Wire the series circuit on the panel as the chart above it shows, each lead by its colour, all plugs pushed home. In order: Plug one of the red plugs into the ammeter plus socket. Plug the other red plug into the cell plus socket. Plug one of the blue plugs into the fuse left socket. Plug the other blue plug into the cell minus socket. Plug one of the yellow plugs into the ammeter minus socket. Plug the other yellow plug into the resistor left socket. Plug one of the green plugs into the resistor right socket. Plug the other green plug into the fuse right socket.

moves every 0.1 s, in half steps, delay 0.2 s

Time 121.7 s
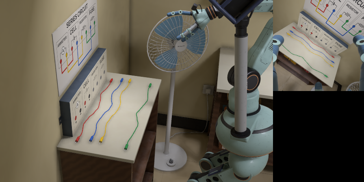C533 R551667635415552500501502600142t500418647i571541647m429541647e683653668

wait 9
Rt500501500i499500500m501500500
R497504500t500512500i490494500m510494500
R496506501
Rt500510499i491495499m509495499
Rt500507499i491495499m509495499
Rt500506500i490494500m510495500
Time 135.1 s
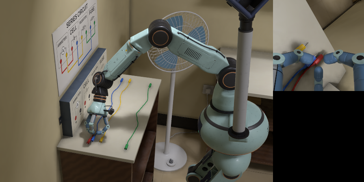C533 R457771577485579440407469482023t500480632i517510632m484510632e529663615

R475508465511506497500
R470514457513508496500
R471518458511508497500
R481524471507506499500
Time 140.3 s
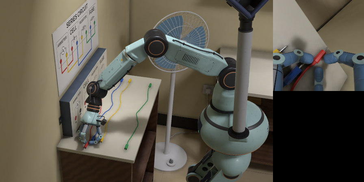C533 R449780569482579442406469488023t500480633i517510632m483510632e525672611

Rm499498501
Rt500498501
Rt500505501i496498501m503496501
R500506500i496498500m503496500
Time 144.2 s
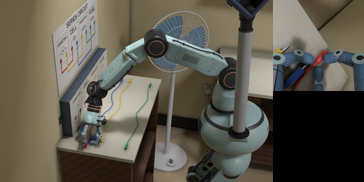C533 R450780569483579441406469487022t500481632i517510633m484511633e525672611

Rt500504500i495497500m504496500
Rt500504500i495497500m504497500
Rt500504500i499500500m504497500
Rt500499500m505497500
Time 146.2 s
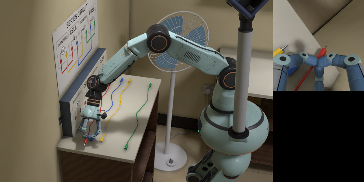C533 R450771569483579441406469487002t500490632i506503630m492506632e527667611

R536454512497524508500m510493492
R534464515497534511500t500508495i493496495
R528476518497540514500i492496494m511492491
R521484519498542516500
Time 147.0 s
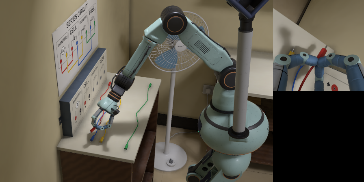C533 R460760575446571455416454529001t500490632i505503630m492506633e542645611

R507500516508540514500t500511492i489494491m514490487
R504500516508542514500
R502500517511544514500
R501500518515550516500
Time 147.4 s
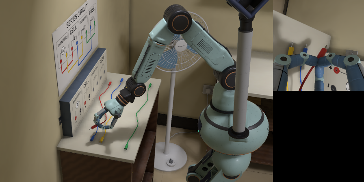C533 R461760579429566476432445548001t500491632i505503630m492506633e546642606

R500502520517552515500
R497504520520552512500
R490502518520548509500
R485504517518546507500
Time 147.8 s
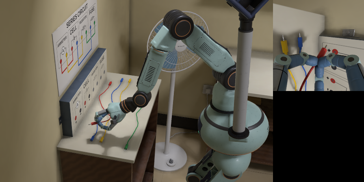C533 R461760584420559510459433562001t500491632i505503630m492506633e546644596

R481504518517542506500
R476504515515536505500
R467508515513532502500t500510493i490494492m513491489
R461510515511526500500i489494491m514490487
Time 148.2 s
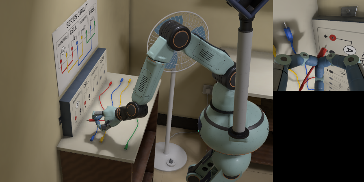C533 R458760589426552542482424562001t500491632i505503630m492506633e542652586

R460508513507516502500t500509494i491495493m512491490
R466506511t500508495i492496495m510492492
R480504505501502501500
Rm511492491
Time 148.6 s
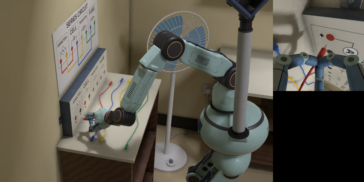C533 R450762593434549557492420559001t500491633i505503630m492506633e537661583

R500500500500500500500i492495494
hold
R499500499501500501500
R492500494504500507500
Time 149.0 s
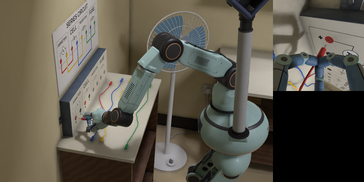C533 R449762593434549558493420559001t500491633i505503631m492506633e535663583

R485500493504500510500
R485500495503500506500
R490500501
R493502507501500501500
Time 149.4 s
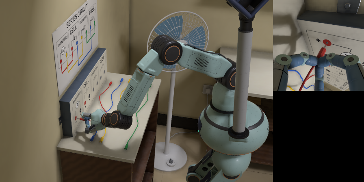C533 R447762592432544559497418557001t500491633i505503631m492506633e534665582

R493502507
R491500503
R492498500
R493500501
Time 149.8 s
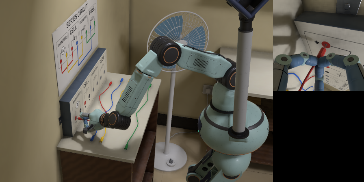C533 R445763593432543559497418557001t500491633i505503631m492506633e534667582

R493500501t500509494i491495493m512491490
Rt500510493i490494492m513490489
Rt500511492i488493490m515490487
hold
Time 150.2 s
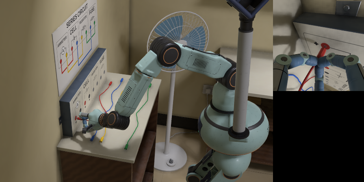C533 R444763593432543559497418557001t500491633i505503631m492506633e533667582

hold
R491500503t500513491i487492489m516489485
R487500504t500514490i486492487m518488484
R486502505m518488483
R484500504t500514489
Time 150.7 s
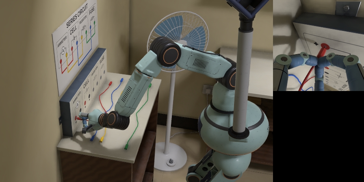C533 R443762593432543559497418557000t500491633i505503631m492506633e533668582

R483500505i485491487
R481502507
R481502507
R484502504
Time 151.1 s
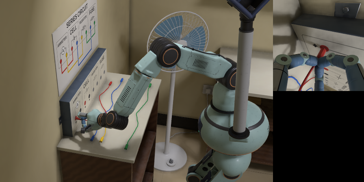C533 R442762593432543559497418557000t500491633i505503631m492506633e533668582

hold
R486500502
R491500503
R496500501
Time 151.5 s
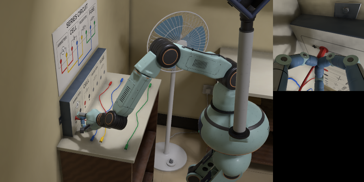C533 R442763593432543559497418557001t500491633i504503631m492506633e532669582

R496500501
hold
hold
R499500501
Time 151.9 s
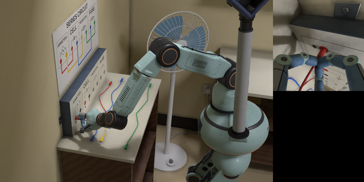C533 R442763593432543559497418557000t500491633i505503631m492506634e532668582

R503500500t500514490i486492487m518488483
R504500499t500508493i492495492m512491488
R507500499t500497498i503502498m500498495
R510500499t500490500i511506501m492503498
R511498497t500489501i512507502m490504500
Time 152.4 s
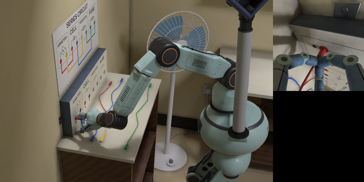C533 R442763594432543559497418557000t500491633i505503631m492506634e533668582

R520490500496502501500t500492501
R528482506493506504500t500497500
R535478516488512508500
R536478526483516514500t500496500i505503500m495503500
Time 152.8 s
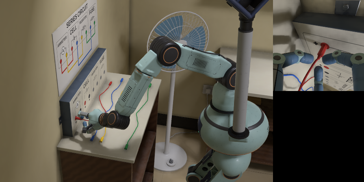C533 R445762593432544559498418558021t500480633i516509632m484509632e534666582

R535482536477520516500t500487502i515509505m486509505
R534484545473524521500t500484509i519511513m482510512
R534484553470528523500t500484511m485509511
R534484559467532526500
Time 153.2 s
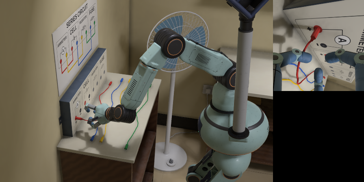C533 R454757600435545561515429569042t500471634i526515636m475515636e538656587

R532486563465534527500
R530488563467534529500
R528488564467534529500t500499500
R527490563467534529500t500498501
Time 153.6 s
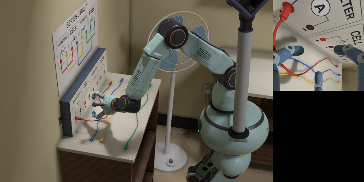C533 R461754613440549563545455577068t500459645i537521645m463522645e541649594

R525490564468536530500
R524492566470536529500t500499500
R524492566471536530500
R524492566471536530500
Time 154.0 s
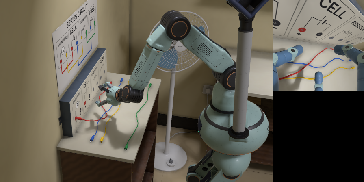C533 R467752626445551565569484571069t500457645i537521645m463522645e544645600

R523494564471536530500
R523494564472538532500
R521494566472538532500
R520496567472538532500
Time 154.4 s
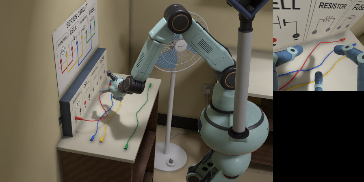C533 R472750641450555568585516550070t500457645i537521645m463522645e546642607

R518498568472536532500
R517498570475538532500
R515500571475540532500
R512504571475538532500
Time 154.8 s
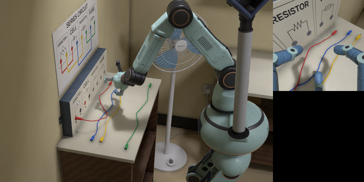C533 R477750658457558569586549513070t500457645i537521645m463522645e549639617

R510506574477538533500
R507510577478540532500
R502514578479538531500
R498518576481536529500
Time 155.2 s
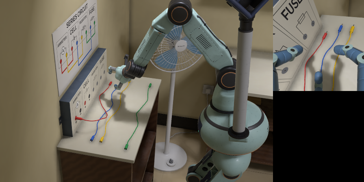C533 R479750672461561569573566483070t500457645i537521645m463522645e549639623

R490524573484532527500
R483532569487528524500
R476536562490522518500
R472536552493514513500
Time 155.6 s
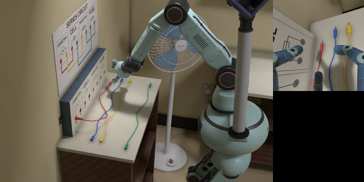C533 R479755689467563570548575455070t500457645i537521645m463522645e547643631

R474532539496506507500
R477528528500502503500
R486516514
hold
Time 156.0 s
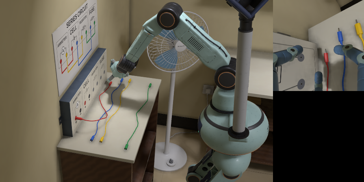C533 R473762701469565570535576445070t500457645i537521645m463522645e541652638

hold
hold
R496514498
R492528500499500501500
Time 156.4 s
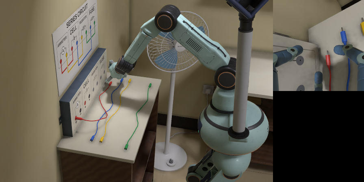C533 R472764702469564570534576445070t500457645i537521645m463522645e539655640

R493534501
R496532501
R497526500
R501520499
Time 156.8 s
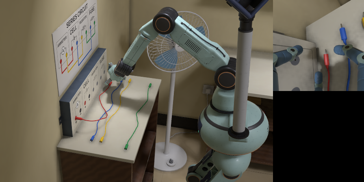C533 R470769702469564570534576445070t500457645i537521645m463522645e537658640

R516512496
R530504494
R534500492
R534496492
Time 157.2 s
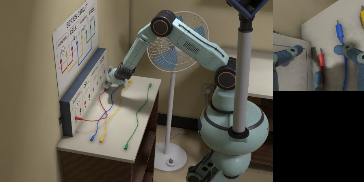C533 R472774702469564570534576445070t500457645i537521645m463522645e535661641

R518482496
R503470500
R499480501
R500492500
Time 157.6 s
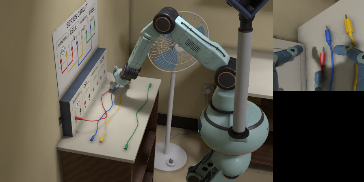C533 R478772701468564570534576445070t500457645i537521645m463522645e538657641

hold
hold
R500502500496510498500t500504496i495497493m506497493
R499502499490522498500t500509493i490494488m511493488
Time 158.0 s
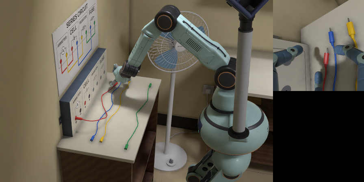C533 R478769701469564570534576445070t500457645i537521645m463522645e539655640

R499502496486528500500t500512489i490494489m510494490
R499504496483532500500t500511491i491495493m509495494
R499504496483536500500t500506495i492495498m508495498
R499504496483536500500t500503498i495497499m505497499
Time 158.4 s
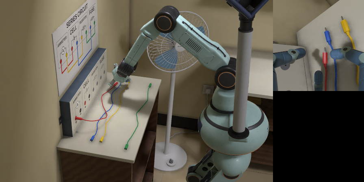C533 R478770700481570569524571434046t500468636i526515634m474515634e538657639

R500504494483532500500t500503500i496498500m505497500
R502502496484530501500t500505500i496498500
R500502497489526503500t500502500i499500500m500500499
R500502497490520501500t500505498i496498497m504497497
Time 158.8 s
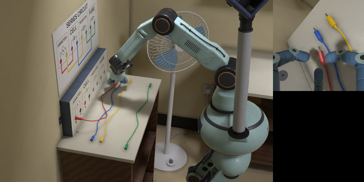C533 R478771699496578563507563423033t500473633i520512632m480511633e536659639

Rt500504500i499499500m501499500
R500500500t500503498i494497497m506497497
Rt500501501i500500502m500501502
Rt500503499i495497498m505497498
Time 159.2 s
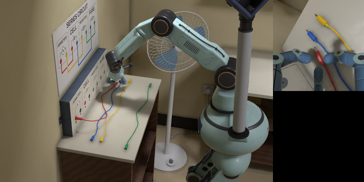C533 R479772698504582557495557418024t500479632i517510631m483509631e535661640

Rt500499501i502501502m498501502
Rt500500501
Rt500499501
Rm498501501
hold
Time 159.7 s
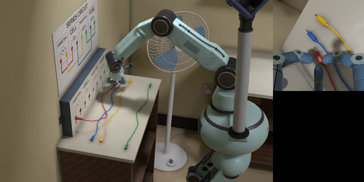C533 R479772699504582557495557418021t500480632i515509632m485509632e535661640

hold
R489512505499498501500
R479524509499494501500
R477532508500494500500
R483532505501496501500
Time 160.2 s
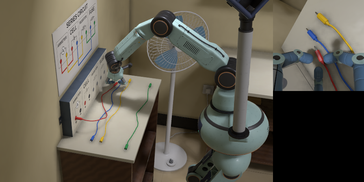C533 R477773699503582557496557418023t500480633i517510633m483510633e535662641

R489528503501496501500
R496520501
R500512500
hold
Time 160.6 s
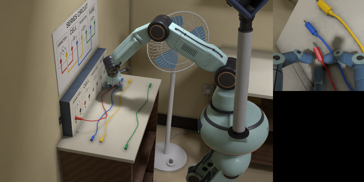C533 R474780700501582557498557418023t500480633i517509633m483510633e532668642

Ri501502501m500501500
hold
Rt500505500i496499501m505499500
hold
Rt500505500m505498500
Rt500504500i495499500m504498500
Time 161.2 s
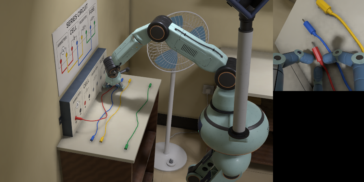C533 R474780700500582557498557418019t500483633i516507632m485508633e531668642

Rt500504500i495499500m504498500
Rt500499500i499501500m504498500
Rm505498500
Rt500502499i497499498m502500499
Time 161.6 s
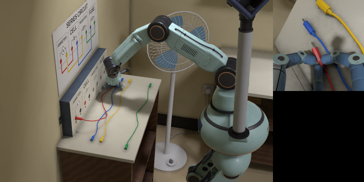C533 R474780700500582557499557418011t500486633i513506633m489506633e531668642

Rt500505498i494498497m503499497
Ri493498497m503499497
R499502501
R499494501
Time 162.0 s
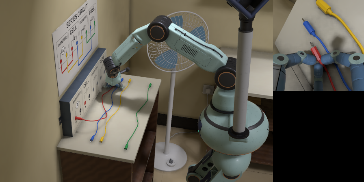C533 R474780700500582557499557418009t500487632i513506633m491505632e531669642

R499482501t500503499m504498497
R499474501t500503499i494497497m505498497
R501472501t500503499i495497497m505498497
R501472501t500503499i495497498m505498497
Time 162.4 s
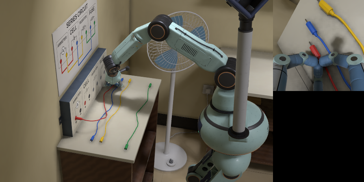C533 R473777700500582557499557418001t500491631i507504630m493503630e532666642

R500474500t500503502i498499502m502499502
R500484500
Rt500504501i497499502m503499501
R500500500t500502498i498499498m503499498
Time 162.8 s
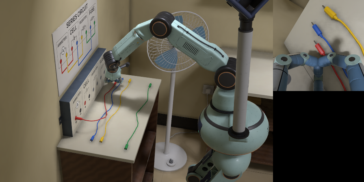C533 R474772700500582557499557418000t500492633i507504632m493503632e534663641

Rt500504497i496497497m505497497
Ri496497497
R503502500499496499500t500502498i498498498m503498497
R508504503496490498500t500493500i505503500m495503499
R513504505494486500500t500485500i513508500m486508499
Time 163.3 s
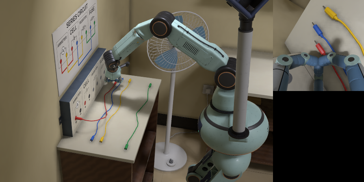C533 R474772700500582557499557418000t500492633i507504633m494504634e534663641

R515504505494486500500t500483500i515509500m484509500
R516504502494486500500i512507500
R513506502493484498500
R514506503493484498500
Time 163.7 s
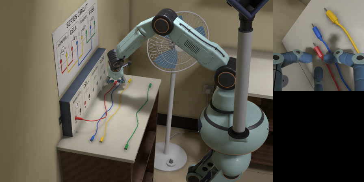C533 R477773701494584553509554416032t500475633i520512633m479512633e537659643

R515506505493486498500
R514504503493486498500
R514506503494484500500
R511510503494488500500
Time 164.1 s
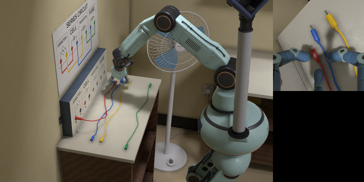C533 R479774702490587548520549415037t500474633i523513633m477513633e540657645

R504518502
R500522500
R500522500
R500516500
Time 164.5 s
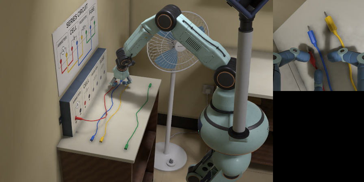C533 R481777702487588545524547415037t500474633i523513633m477513633e540657647

R503510500
R509506497
R520504495
R530502494m500501500
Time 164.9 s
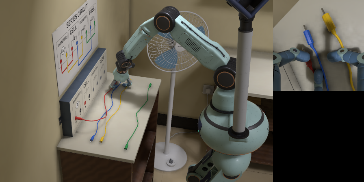C533 R481780702487588545524547415036t500474633i522513632m477513633e539659647

R533502494
R527496496
R514488498
R500478500501504501500t500506500i496498501m504498500
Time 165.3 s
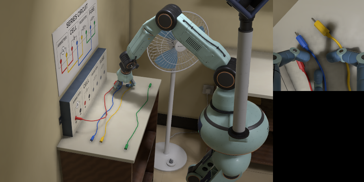C533 R488780700487588545524547415036t500474633i522512632m477513633e542656647

R487470501506508500500
R479472504510514502500m504497500
R472478505514522503500t500500499i498499499m502499499
R470488504516524502500t500502498i496498497m504497498
